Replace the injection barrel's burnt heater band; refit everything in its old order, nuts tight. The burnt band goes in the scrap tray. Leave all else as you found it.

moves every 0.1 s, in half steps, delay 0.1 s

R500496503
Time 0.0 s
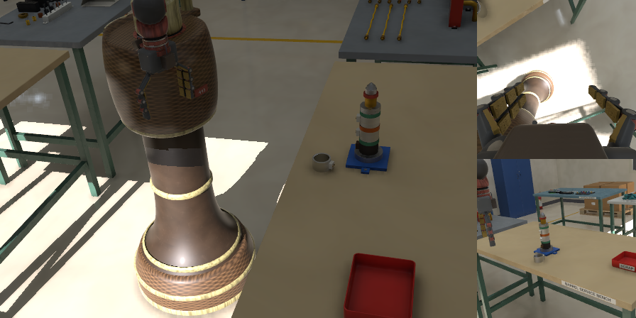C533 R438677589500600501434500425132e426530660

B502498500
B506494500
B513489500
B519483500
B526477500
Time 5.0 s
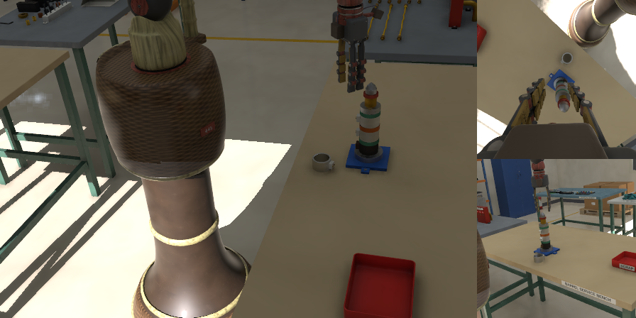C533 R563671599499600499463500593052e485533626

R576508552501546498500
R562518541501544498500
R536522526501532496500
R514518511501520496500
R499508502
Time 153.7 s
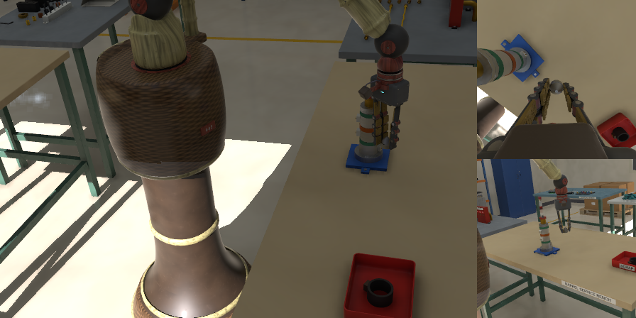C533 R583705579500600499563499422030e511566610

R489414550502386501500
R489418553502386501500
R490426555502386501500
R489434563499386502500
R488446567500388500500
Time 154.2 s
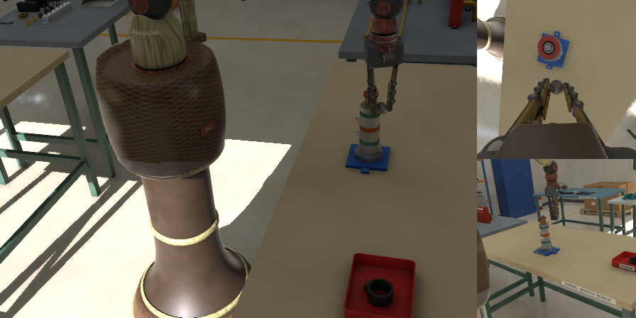C533 R581686592500600500599500511030e504551619

R487456571500390500500
R486472570502398501500
R488480564502412501500
R491490547502438501500
R493494528500462500500
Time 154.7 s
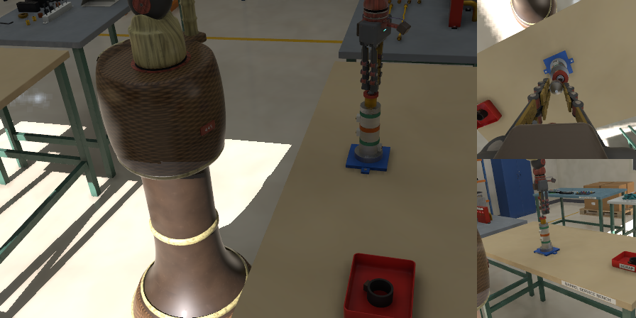C533 R579678609500600500556500583030e499543629

R493496512500482500500
hold
hold
hold
R497496500
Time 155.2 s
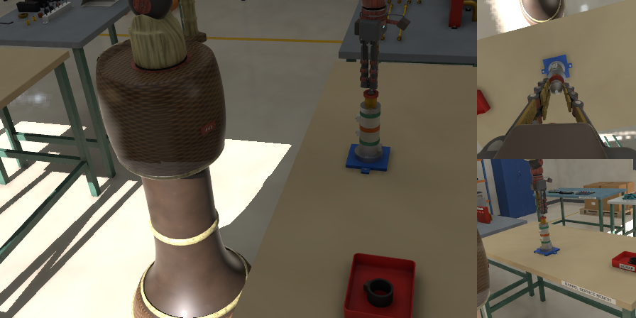C533 R578678611500600500546500589030e498542631

R497500500
R497504500
R496508502
R497510500
R496510499
R496508499
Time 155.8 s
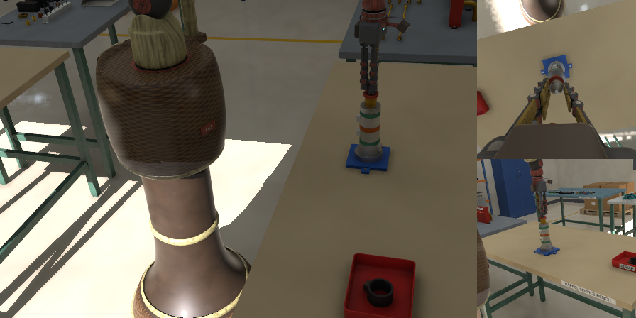C533 R578680612500600500546500589030e499543631

R497506500
hold
R496500502
hold
hold
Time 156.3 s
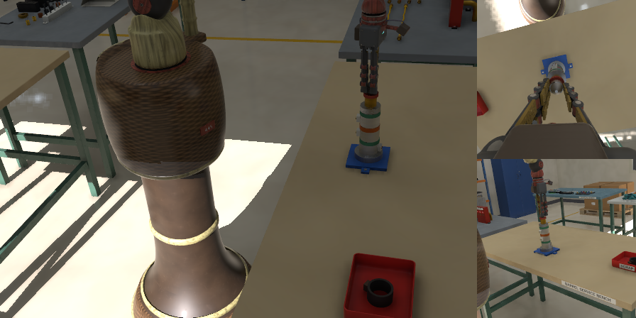C533 R578682612500600500546500589030e500544631

R496500502500546500500
R496498502501592498500
R496498502501618498500
R496498502501620498500
R496498502501620498500
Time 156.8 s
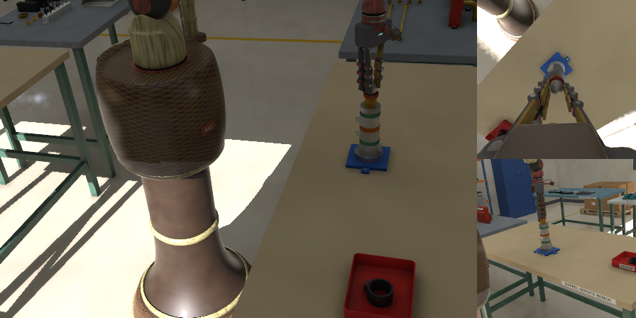C533 R578682612500600500589500546030e500544631

R496498502501620498500
R496498502501620498500
R496498502501618498500
R496498502501618498500
R496498502501620498500
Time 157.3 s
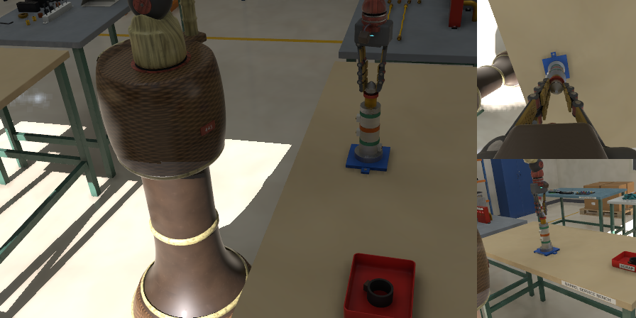C533 R578682612499600500585500448030e500544631

R496498502501620498500
R496498502501620498500
R496498502500620497500
R496498502500620497500
R496498502501620498500
